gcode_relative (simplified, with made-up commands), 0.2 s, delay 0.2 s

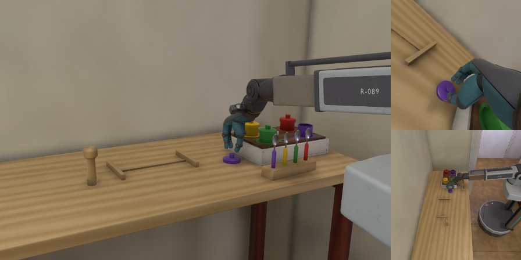R 768 141 51, 1 0 -100, 98 19 1, 30, tips 15 25 122, 24 70 123, 6 70 123, -9 31 78, -19 32 70. Base. Camera -462 670 464, 92 -30 -26, -31 -95 2

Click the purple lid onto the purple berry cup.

G91 G1 X-0.1 Y-0.1 Z-8.0 A0.0 B0.0 C0.0 S20.2
M100 (thumb) 0.0 1.5 0.0
M100 (index) 0.0 -3.0 0.0
M100 (middle) 0.0 -2.4 0.0
